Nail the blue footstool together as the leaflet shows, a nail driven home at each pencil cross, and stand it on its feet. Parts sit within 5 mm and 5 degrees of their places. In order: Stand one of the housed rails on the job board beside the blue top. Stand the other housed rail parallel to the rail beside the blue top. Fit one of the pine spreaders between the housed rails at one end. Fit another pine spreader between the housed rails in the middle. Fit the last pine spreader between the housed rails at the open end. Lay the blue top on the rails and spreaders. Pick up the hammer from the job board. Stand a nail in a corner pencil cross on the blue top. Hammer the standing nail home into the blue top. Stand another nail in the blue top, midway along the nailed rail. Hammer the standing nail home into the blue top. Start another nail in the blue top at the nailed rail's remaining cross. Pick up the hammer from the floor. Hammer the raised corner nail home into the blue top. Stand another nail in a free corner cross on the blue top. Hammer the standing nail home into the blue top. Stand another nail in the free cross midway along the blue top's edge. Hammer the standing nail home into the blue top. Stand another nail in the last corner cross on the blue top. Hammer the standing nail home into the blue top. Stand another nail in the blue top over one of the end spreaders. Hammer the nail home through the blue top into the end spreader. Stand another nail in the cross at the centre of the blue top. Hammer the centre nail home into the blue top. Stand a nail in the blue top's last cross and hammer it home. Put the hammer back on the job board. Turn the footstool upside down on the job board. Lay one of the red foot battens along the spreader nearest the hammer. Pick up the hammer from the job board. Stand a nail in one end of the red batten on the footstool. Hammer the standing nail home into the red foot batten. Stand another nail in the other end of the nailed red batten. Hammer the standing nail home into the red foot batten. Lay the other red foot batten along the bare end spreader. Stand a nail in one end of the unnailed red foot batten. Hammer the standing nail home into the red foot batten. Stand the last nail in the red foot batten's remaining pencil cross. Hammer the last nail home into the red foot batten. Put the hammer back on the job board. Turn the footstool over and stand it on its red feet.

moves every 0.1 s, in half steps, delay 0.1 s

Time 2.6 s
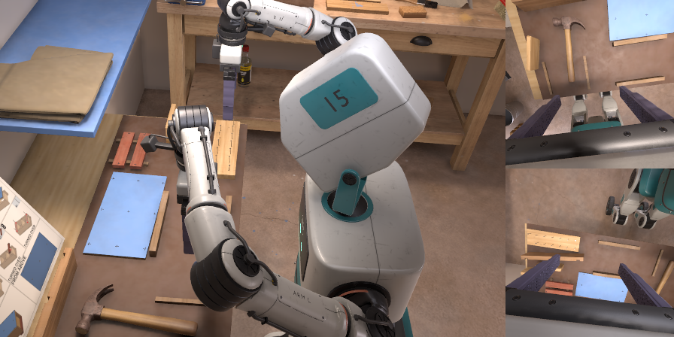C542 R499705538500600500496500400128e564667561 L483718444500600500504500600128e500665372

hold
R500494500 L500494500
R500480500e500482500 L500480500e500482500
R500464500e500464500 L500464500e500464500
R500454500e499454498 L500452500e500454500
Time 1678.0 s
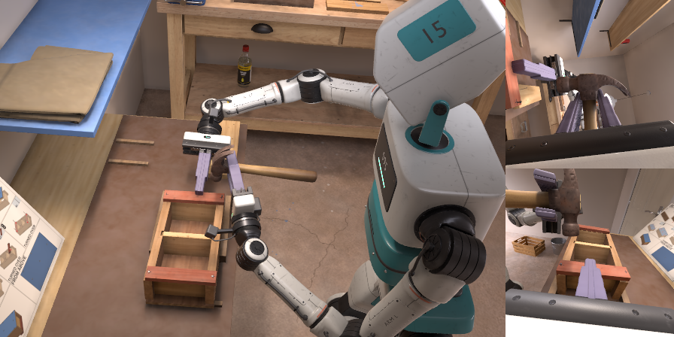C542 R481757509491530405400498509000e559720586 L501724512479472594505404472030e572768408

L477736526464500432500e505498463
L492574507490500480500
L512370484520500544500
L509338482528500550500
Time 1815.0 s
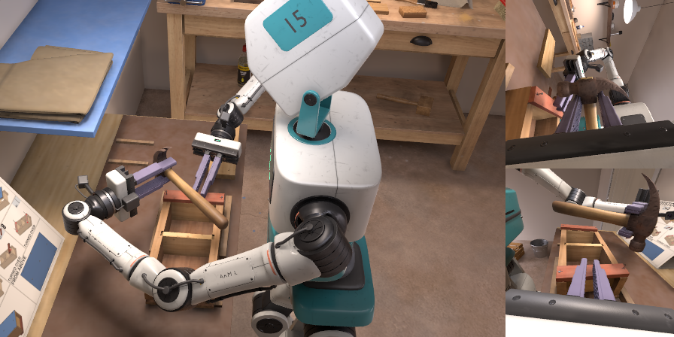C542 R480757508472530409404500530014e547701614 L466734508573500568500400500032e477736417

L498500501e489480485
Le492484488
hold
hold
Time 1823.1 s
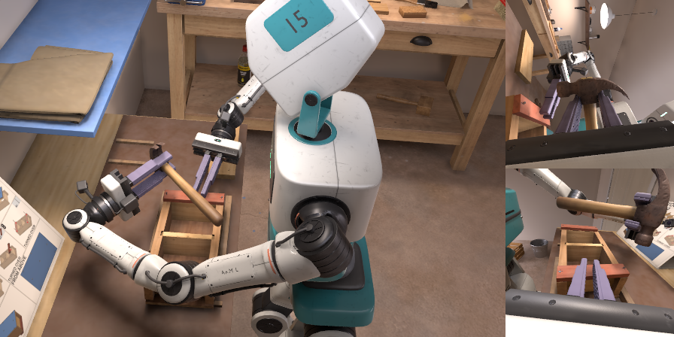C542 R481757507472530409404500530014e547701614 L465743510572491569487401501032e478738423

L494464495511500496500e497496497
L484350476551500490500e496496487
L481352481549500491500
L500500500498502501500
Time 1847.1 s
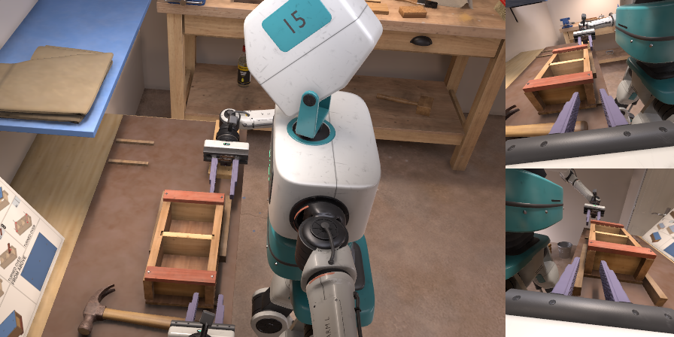C542 R496769518495523403400500505044e574747592 L491765432505540591600500495044e546702338

Le511516503
Le513518502
Le509520503
hold
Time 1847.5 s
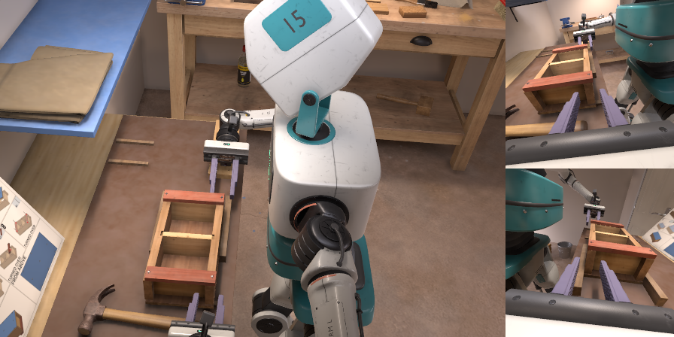C542 R496769518495523403400500505044e574747592 L491765432504540591600500495044e548705339

hold
hold
L500478500
L500452500e521498502
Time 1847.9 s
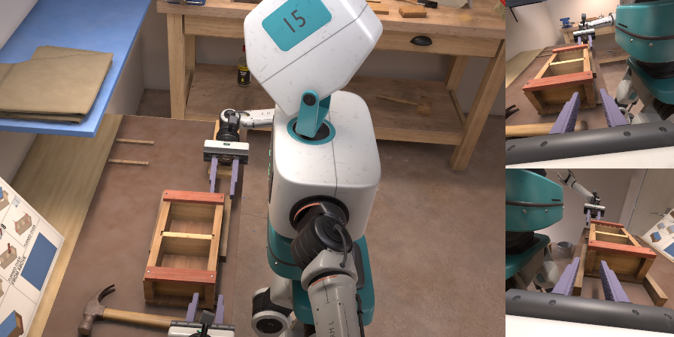C542 R496769518495523403400500505044e574747592 L491765432505540591600500495044e550706339

L500432500e528494502
L501422502e526496502
L500428500
L502444499
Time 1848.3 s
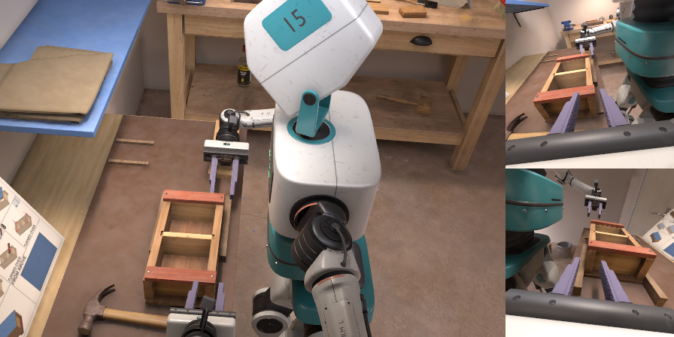C542 R496769518495523403400500505044e574747592 L491750432504541591600500495044e555705340

L501468502
hold
L498498501
L500498500500500500500
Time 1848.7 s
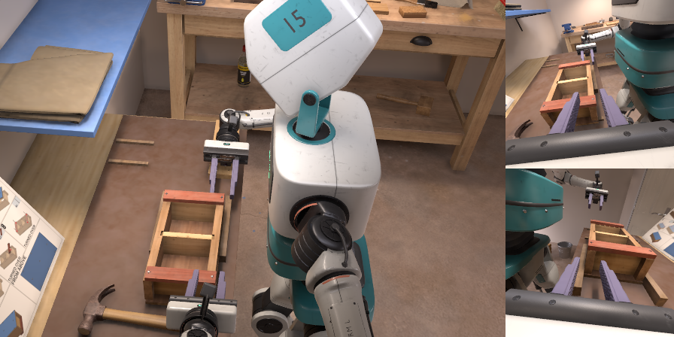C542 R496769518495523403400500505044e574747592 L491744432504541591600500495044e556706340

L500500500
hold
hold
L502500499498502501500
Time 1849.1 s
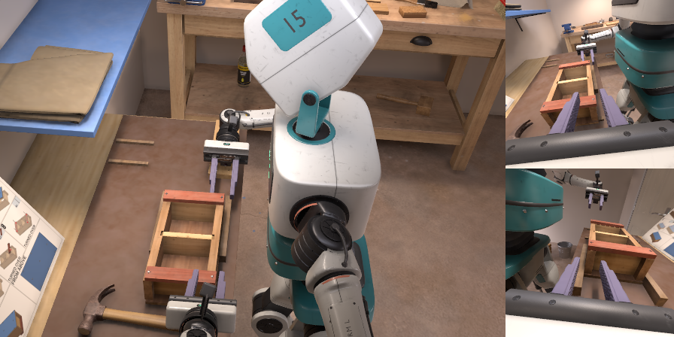C542 R496769518495523403400500505044e574747592 L491744432504541591600500495044e556706340

L501502497
L501502497496502499500
L503504497496504499500e491486497
L505504496494506500500e487486498
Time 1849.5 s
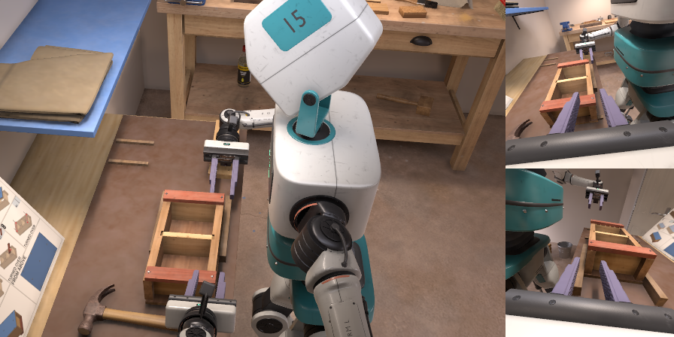C542 R496769518495523403400500505044e574747592 L492744432506543590600500493044e555704339

L503504497492506501500
L504504499492506501500e484484497
L506506498491508499500
L506506500491510499500e475482495
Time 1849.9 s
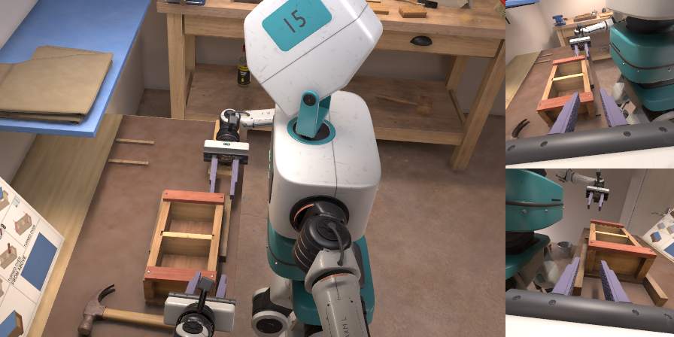C542 R496769518495523403400500505044e574747592 L493746431511549587599499488044e551701339

L506504500490510501500
Re500500500 L508506504489512499500e474484498
L508504506492512501500
L509504508494514500500e468490500
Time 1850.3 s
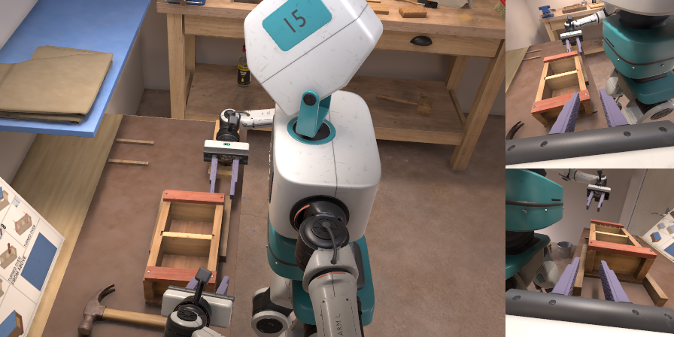C542 R496769518495523403400500505044e574747592 L495747432518555582598498480044e546698338

Re500494500 L507502510494514500500e465492501
L509504514494514500500
L510504518496514499500
L508500518498516501500
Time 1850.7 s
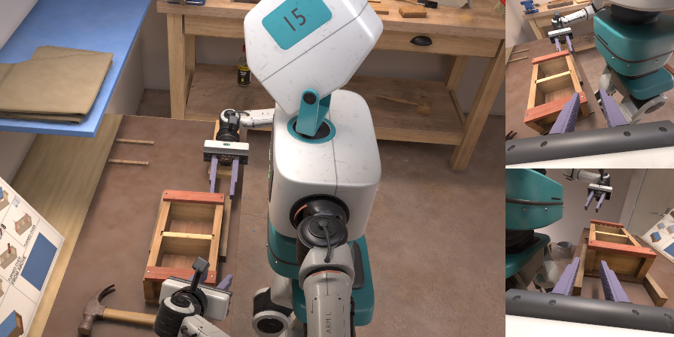C542 R496769518495523403400500505044e574746592 L496747435527558577595497469044e538698339

L509498520499514503500e464512505
Re500506500 L507496523501512502500e470526505
L510496524504512501500e473532508
L509496529506512500500e470542510
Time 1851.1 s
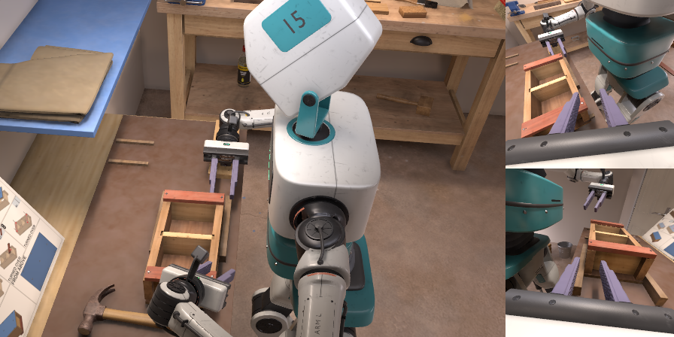C542 R496769518495523403400500505044e574747592 L498747439533559574592497461044e532700339

L506494534511512501500e473554508
L504490532511508501500e478558511
L502490525511504501500e490550509
L502488518511502501500e502544506
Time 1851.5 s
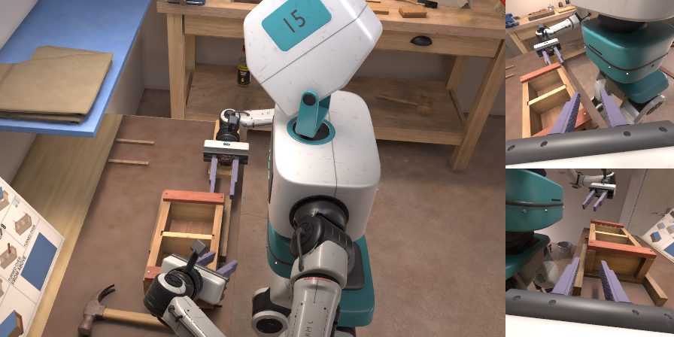C542 R496769518495523403400500505044e574747592 L499745445538554576589501455044e527711341

L499490515511498501500e507544508
L495490512511496501500e513546508
L494490506511494501500e518544509
L490492503510492499500e523542507
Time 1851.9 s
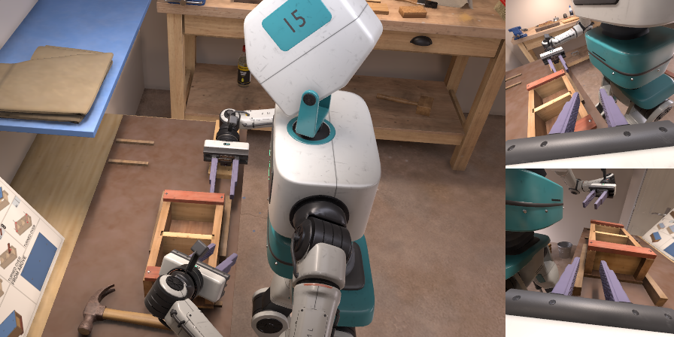C542 R496769518495523403400500505044e574747592 L498743447535547581590505458044e530721343

L489494499510490499500e528542510
L487496493508488498500e532538509
L488498489506486498500e537534509
L489500485506484498500e541530510
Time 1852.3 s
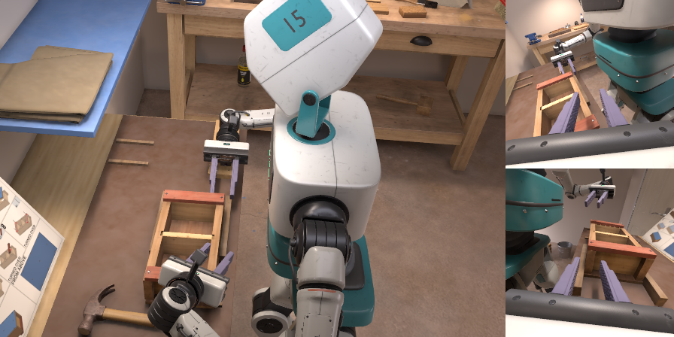C542 R496769518495523403400500505044e574747592 L496742446528542586594506467044e537729345

L490502482503484497500e539526511
L489504478503486495500e538520507
L488504476501486497500e538516507
L490506476501486497500
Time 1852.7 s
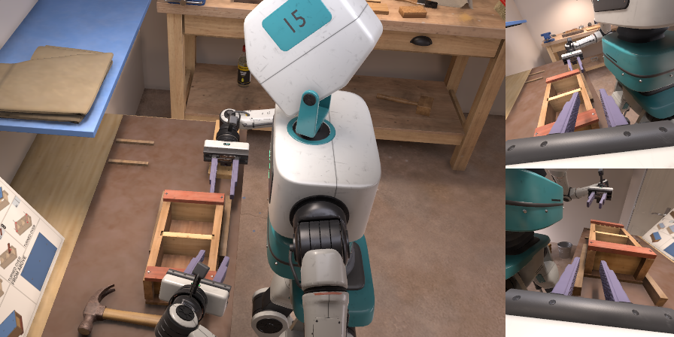C542 R496769518495523403400500505044e574747592 L493742441518539590597505478044e546734347

L493506477499486496500
L495508477499486496500
L497508478499488496500
L498506480499490496500e526498502
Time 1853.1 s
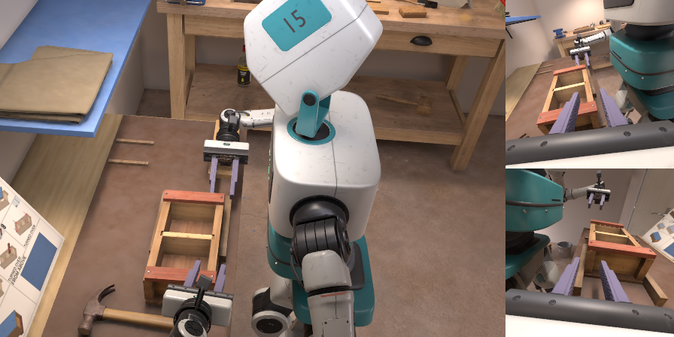C542 R496769518495523403400500505044e574747592 L492744436510539592599502489044e554736349

L496506482497492499500e521494500
L498506486497492499500e517494501
L499504490e513500502
L499502492499496498500
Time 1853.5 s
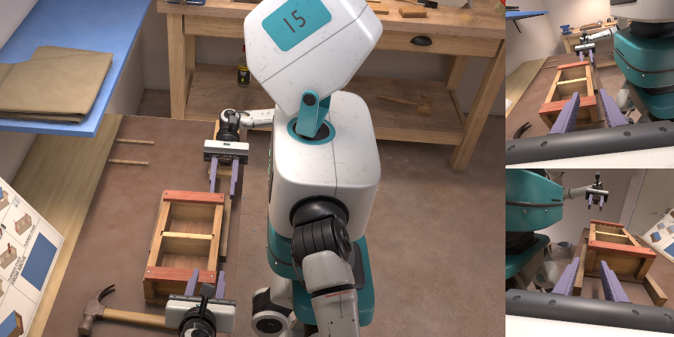C542 R496769518495523403400500505044e574747592 L492745433505540591600500494044e558736349

hold
hold
hold
R499504484 L500524500
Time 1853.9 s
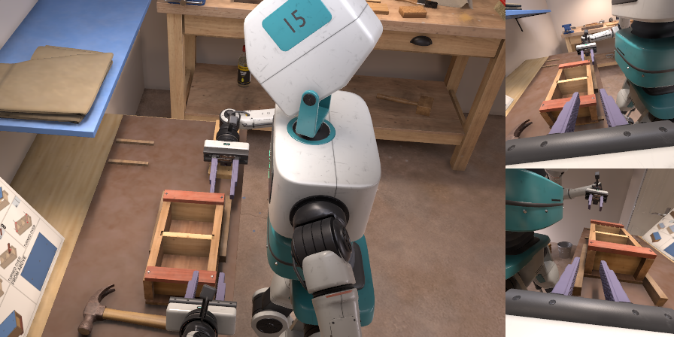C542 R496769518495523403400500505044e574747592 L491745432504540591600500495044e558736350

R499506469 L497548499
R498506467499500498500 L497570499500502500500
R498506473 L498582501e507512508
R497506478 L499572511
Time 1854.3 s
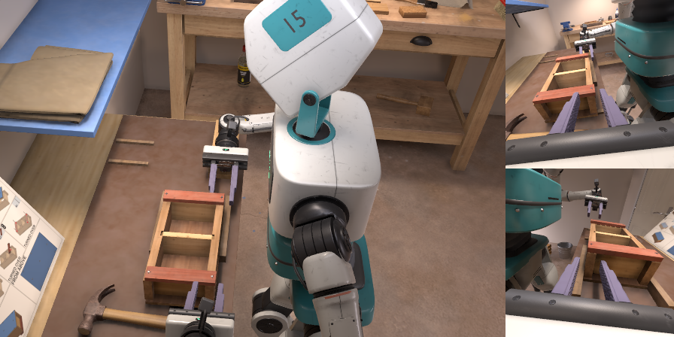C542 R495770512495522403400500505044e572749590 L491759432505540592600500494044e560739352

R498504480 L502554520498500501500
R500502487 L501534529
L501520531
L501512529
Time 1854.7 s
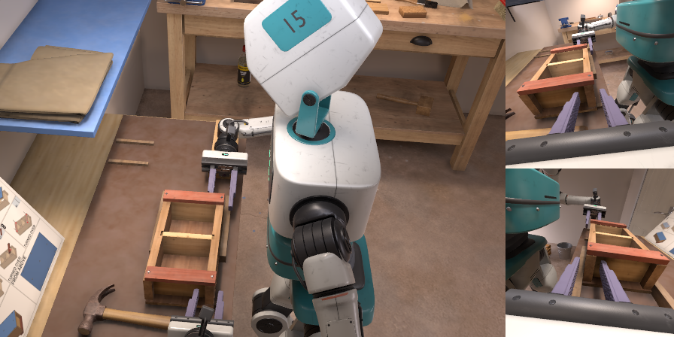C542 R495771509495523403400500505044e572750590 L491768438505540591600500494044e559742354

L501510523
L500506513
hold
hold
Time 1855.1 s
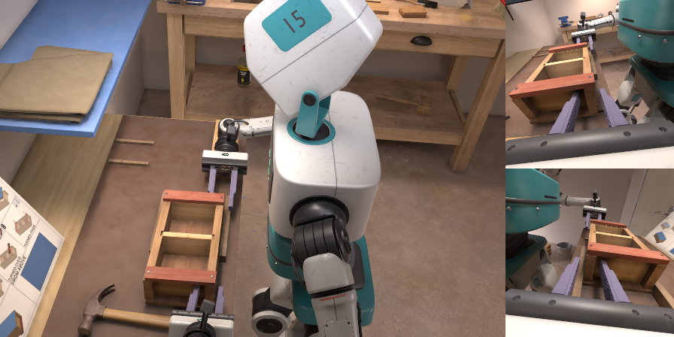C542 R495771509495523403400500505044e572750590 L491769441505541591600500494044e559743354

R500500500500500500460 L501500502500500500460
R500500500500500500460 L501500502500500500460
R500500500500500500460 L501500502500500500460
R501500502500500500460
hold
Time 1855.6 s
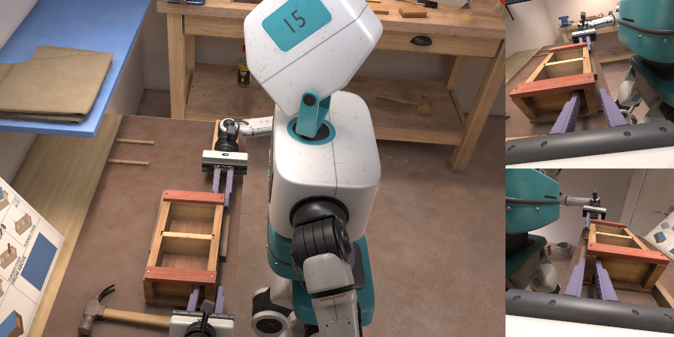C542 R495771509495523403400500505020e572750590 L491769441505541591600500495021e559743354

L500498500500500500478
R500500500
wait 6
L498498501
hold
hold
R500484500 L498482501
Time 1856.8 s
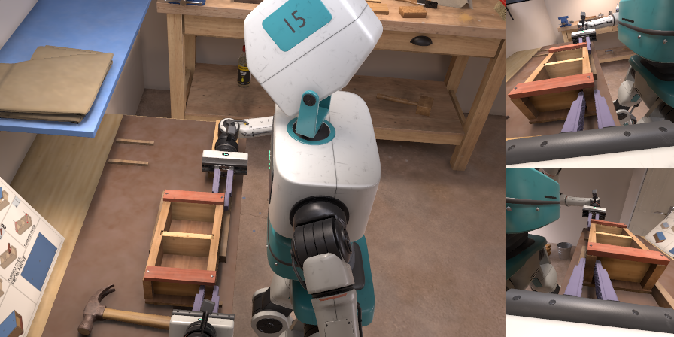C542 R495771509495523403400500505020e572750590 L491769441505541591600500494019e559743354

R500468500 L498466501
R500460500 L500458500
R502458499 L500458500
R501460504499498496500 L501460502501500496500
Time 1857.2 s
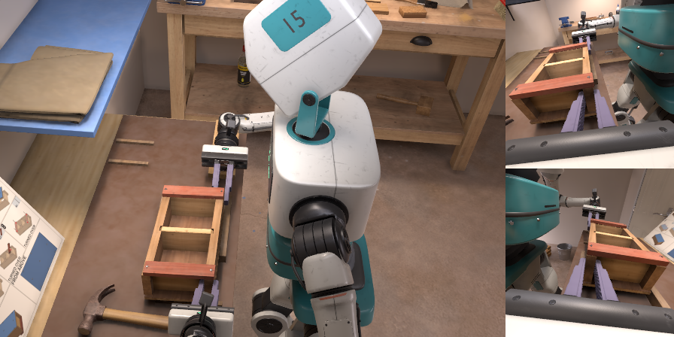C542 R495764509495523403400501506020e572748592 L491762441506541591600498495019e557741353

R500464506500498485500 L499464504500500487500
R498462507499498477500 L497464505501500477500
R499458509499498471500 L496460508501500470500e453472479
R497454511498498467500 L497456509500500468500
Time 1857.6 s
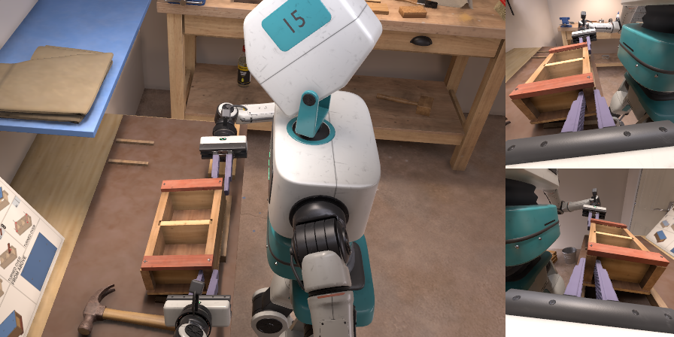C542 R495755511499523403402519505020e568743597 L491754442513540591598480495019e550736349

R495456512498498467500 L495456510500500468500
R493458511498498467500 L492460509500500468500
R491462511498500467500 L492462509500500466500
R491464511498500467500 L490464509500500466500
